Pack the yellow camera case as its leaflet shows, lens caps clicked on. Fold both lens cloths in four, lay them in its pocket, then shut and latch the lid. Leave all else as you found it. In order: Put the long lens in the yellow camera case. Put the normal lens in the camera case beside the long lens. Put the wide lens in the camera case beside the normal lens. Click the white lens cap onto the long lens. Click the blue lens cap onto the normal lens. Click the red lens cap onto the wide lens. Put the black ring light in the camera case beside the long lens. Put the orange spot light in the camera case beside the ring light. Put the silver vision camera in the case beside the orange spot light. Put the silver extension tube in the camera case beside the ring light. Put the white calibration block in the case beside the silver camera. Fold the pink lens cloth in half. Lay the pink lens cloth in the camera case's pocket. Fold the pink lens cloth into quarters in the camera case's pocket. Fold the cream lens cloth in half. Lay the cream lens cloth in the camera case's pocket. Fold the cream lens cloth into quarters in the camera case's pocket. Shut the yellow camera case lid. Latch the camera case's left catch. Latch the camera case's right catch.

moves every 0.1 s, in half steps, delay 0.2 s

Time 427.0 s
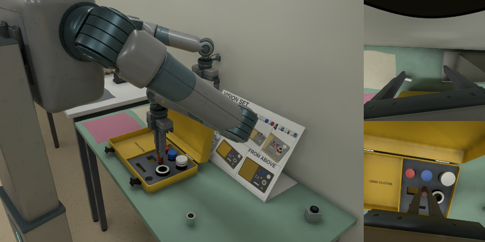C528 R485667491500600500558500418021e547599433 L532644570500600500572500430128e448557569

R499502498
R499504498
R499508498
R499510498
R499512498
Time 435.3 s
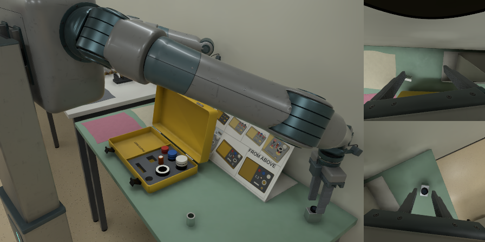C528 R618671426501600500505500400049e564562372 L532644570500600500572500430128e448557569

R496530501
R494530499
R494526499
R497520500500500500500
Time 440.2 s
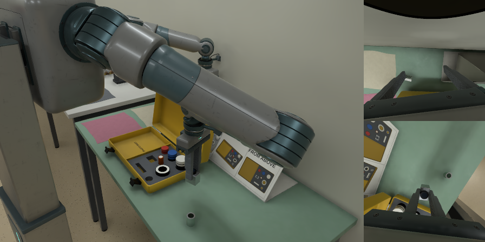C528 R515659449500600500439500420029e560577376 L532644570500600500572500430128e448557569

R413498586502518499500
R415498589502518499500
R418500593502516499500
R419500594500516500500
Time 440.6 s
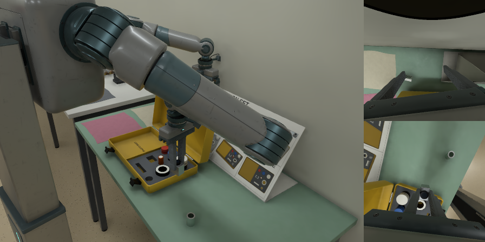C528 R502659462500600500431500428029e557590395 L532644570500600500572500430128e448557569

R423500596500514500500
R425500597500514500500e453536626
R427498601502514499500e461512632
R429500599502514499500e461504630
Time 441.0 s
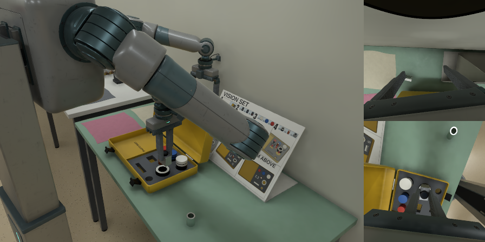C528 R490659476500600500425500434029e550600415 L532644570500600500572500430128e448557569

R432508597503514500500e454508615
R437518587501514502500
R454536563
R472552536
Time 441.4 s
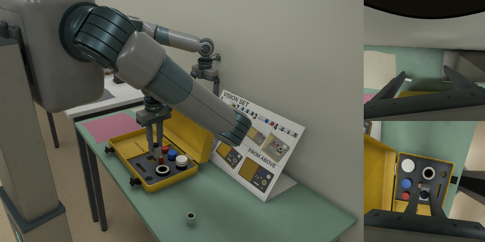C528 R479660492500600500420500440029e543603435 L532644570500600500572500430128e448557569

R486552514
R495542504
R497526500
hold
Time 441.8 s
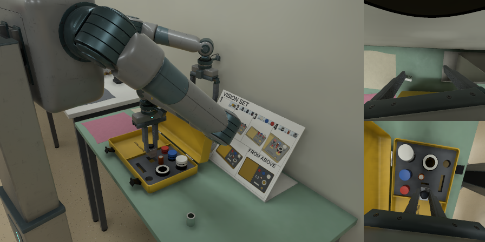C528 R475668498500600500418500442029e537607441 L531644570500600500572500430128e448557569

hold
hold
hold
hold
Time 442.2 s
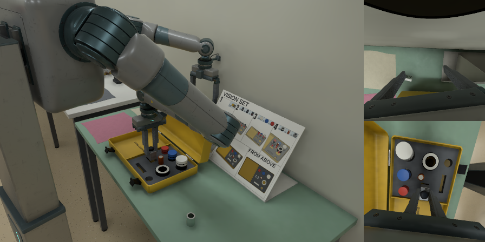C528 R475670498500600500418500442029e536607440 L532644570500600500572500430128e448557569

hold
R500498497
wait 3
R499500498
R499502498499502498500
R499504498
R499508498
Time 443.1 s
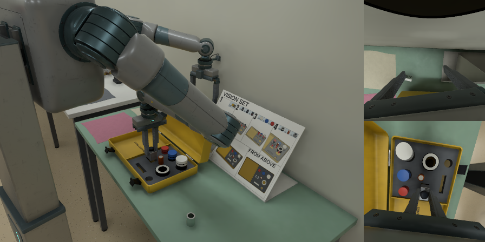C528 R475670498500600500418500442029e536607440 L532644570500600500572500430128e448557569

R499510498
R499512498
R499512498
R499512498
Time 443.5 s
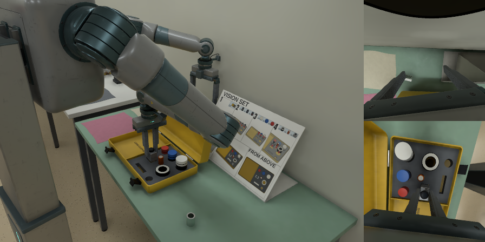C528 R475671498500600500418500443029e536608440 L532644570500600500572500430128e448557569

R499512498
R499512498
R499512498
R499512498
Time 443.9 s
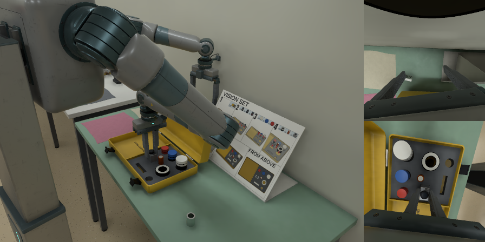C528 R475673498500600500418500443029e535608440 L532644570500600500572500430128e448557569

R499512498
R499512498
R499512498
hold
